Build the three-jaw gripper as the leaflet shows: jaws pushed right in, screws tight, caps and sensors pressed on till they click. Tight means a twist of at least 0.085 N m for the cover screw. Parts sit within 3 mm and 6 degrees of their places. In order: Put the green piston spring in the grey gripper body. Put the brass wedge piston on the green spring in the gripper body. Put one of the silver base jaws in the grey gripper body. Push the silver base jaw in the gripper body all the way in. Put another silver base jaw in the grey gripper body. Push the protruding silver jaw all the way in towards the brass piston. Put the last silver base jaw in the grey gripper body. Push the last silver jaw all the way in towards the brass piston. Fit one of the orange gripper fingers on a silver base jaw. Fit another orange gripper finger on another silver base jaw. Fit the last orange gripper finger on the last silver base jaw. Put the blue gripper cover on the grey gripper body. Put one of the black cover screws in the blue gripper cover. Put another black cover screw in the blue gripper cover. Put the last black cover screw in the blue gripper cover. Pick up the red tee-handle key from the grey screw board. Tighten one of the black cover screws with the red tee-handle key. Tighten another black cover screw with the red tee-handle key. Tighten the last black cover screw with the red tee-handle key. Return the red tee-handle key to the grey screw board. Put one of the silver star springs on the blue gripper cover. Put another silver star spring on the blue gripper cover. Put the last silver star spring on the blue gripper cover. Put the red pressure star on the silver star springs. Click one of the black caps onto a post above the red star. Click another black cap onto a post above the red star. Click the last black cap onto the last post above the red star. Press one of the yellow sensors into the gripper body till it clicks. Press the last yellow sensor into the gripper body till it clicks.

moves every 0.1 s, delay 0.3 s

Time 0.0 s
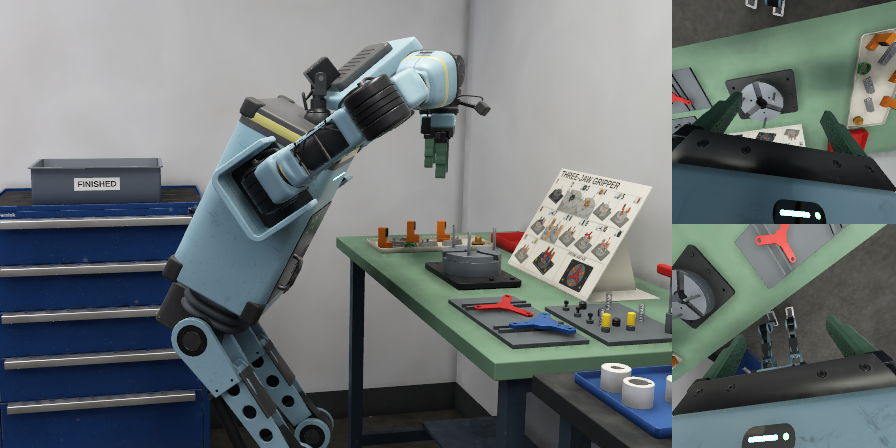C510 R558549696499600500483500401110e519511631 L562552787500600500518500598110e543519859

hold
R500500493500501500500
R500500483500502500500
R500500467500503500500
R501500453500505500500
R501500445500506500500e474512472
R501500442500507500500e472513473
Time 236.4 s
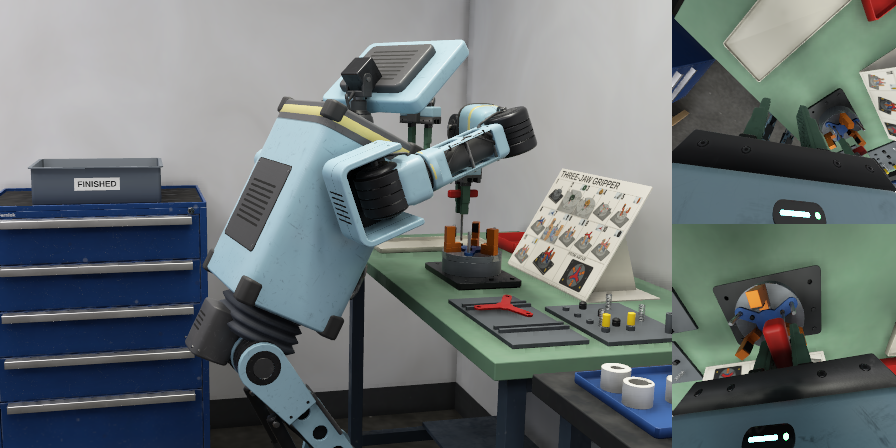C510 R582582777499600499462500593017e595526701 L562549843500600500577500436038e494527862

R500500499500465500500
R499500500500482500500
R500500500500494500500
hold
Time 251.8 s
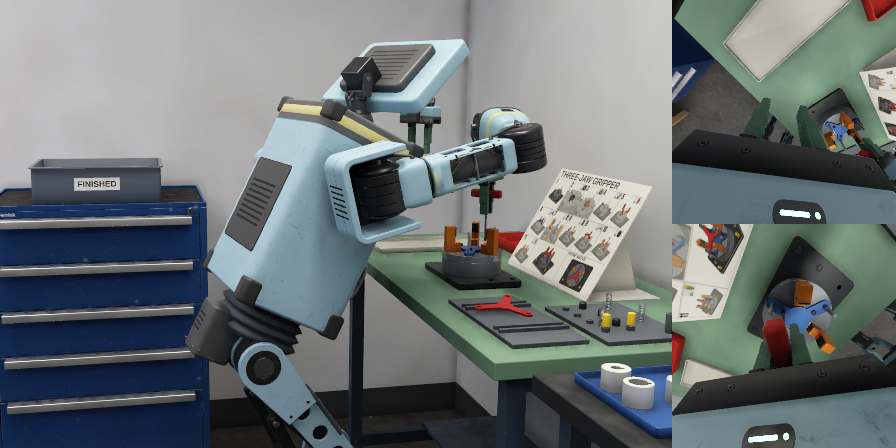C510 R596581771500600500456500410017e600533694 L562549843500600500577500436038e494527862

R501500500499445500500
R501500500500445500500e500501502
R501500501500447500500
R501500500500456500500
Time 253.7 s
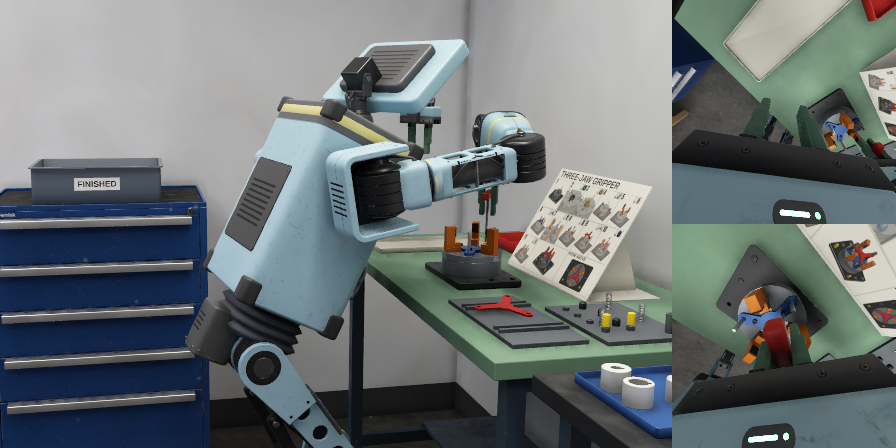C510 R597582772499600500593501463017e601538695 L562549843500600500577500436038e494527862

hold
hold
R500501500500525500500
R500501500500549500500
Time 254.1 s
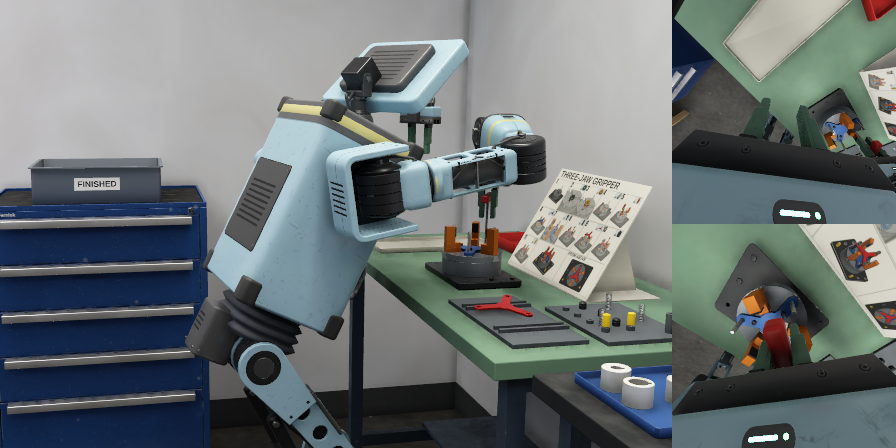C510 R597584772499600500593501463017e602539695 L562549843500600500577500436038e494527862

R500501499500558500500
R499501499500559500500
R499501500500559500500e499492498
R499501500500559500500
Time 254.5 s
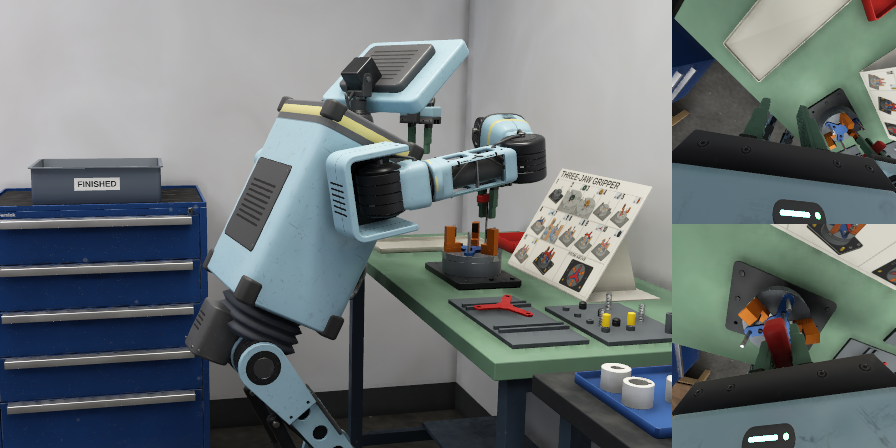C510 R597584771499600500566500425017e601539695 L562549843500600500577500436038e494527862

R499501500500559500500
R499501501500559500500
R499501501500559500500
R499501501500559500500
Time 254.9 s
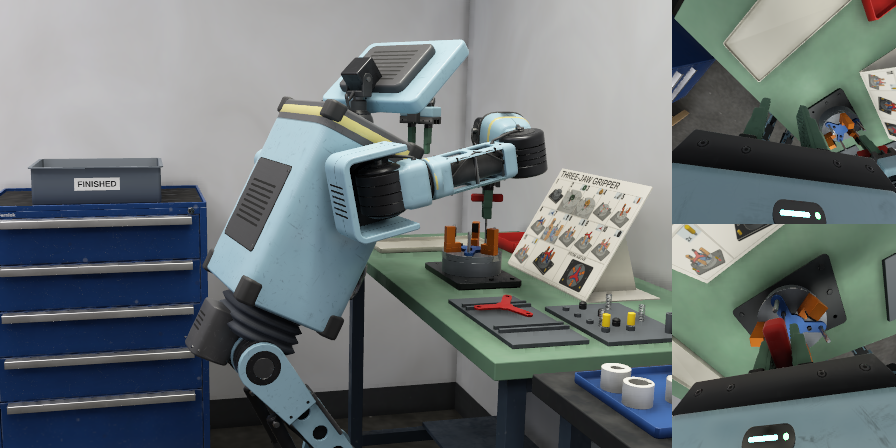C510 R597584771500600500484500401017e601536694 L562549843500600500577500436038e494527862

R499501501501559500500
R499501501501559500500e498492501
R500501502501559500500
R500501502501559501500
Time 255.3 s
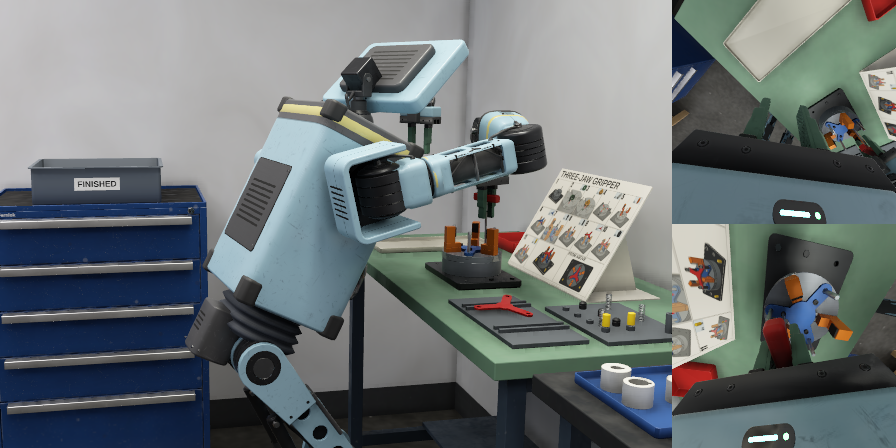C510 R596584772500600499413500450017e600534695 L562549843500600500577500436038e494527862

R500501502501559500500
R500501502501559500500e497491501
R501501502501559500500
R501501502501559500500
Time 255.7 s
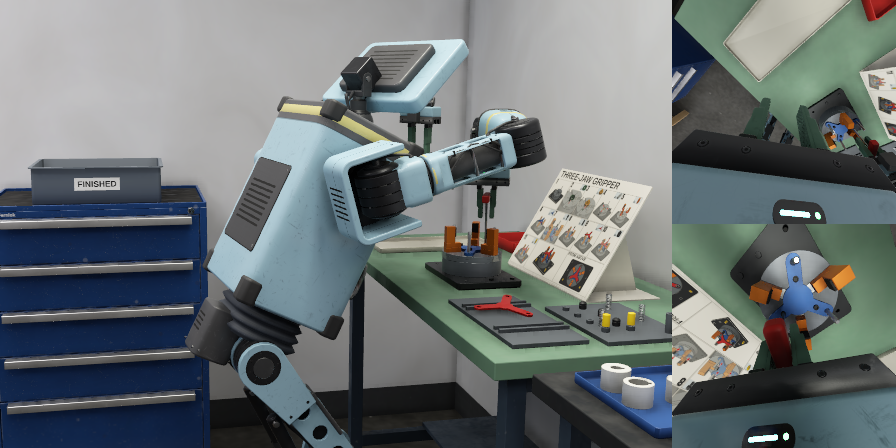C510 R596584772500600500411500546017e599530695 L562549843500600500577500436038e494527862

R501501501501559500500e496488499
R501501501501559500500
R501501501501559500500
R501501501500559500500
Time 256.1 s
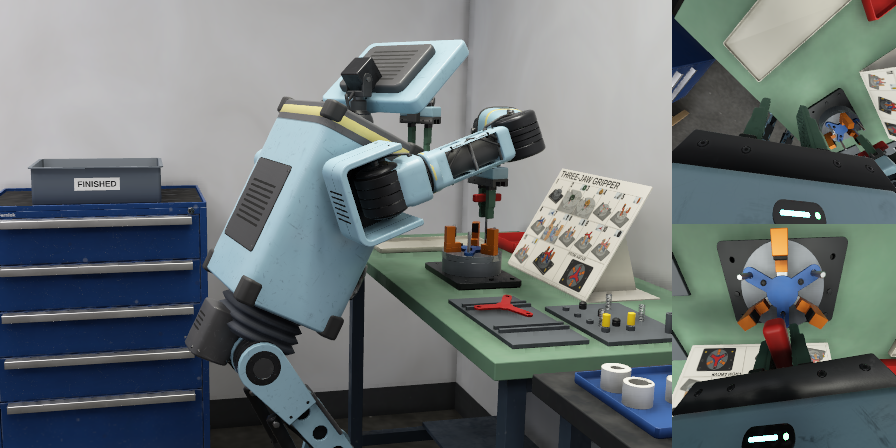C510 R597584772500600499469501595017e598527695 L562549843500600500577500436038e494527862

R501501501501559500500
R501501500501554500500
R501501500501534500500
hold
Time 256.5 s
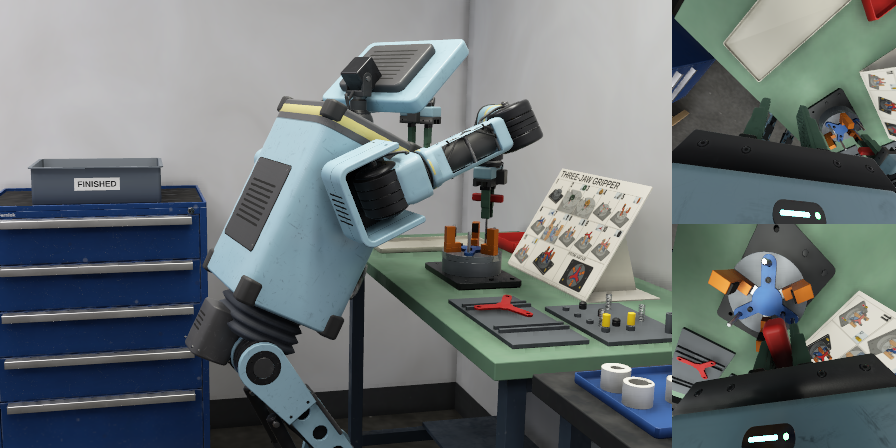C510 R597584772499600499554501584017e596522695 L562549843500600500577500436038e494527862

R500501501500502500500
hold
hold
R500496501501496499500
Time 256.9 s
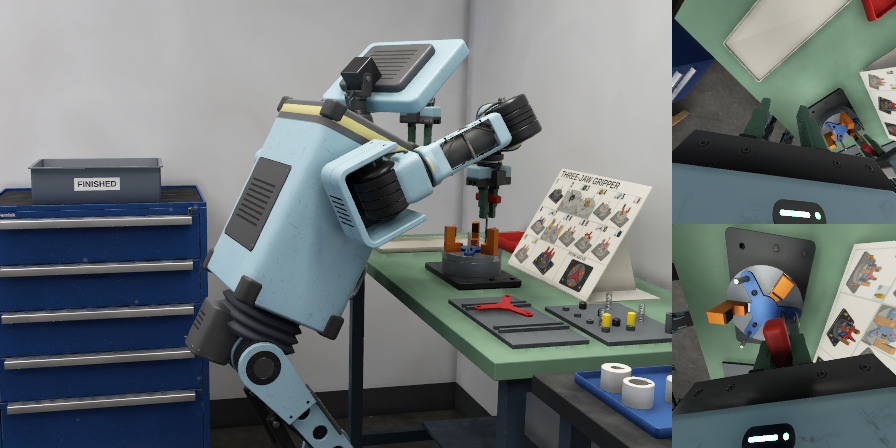C510 R597584772499600499584501555017e595519695 L562549843500600500577500436038e494527862

R500491501501493500500
R500491501501489500500
R500496500500482500500
R500499500499468500500
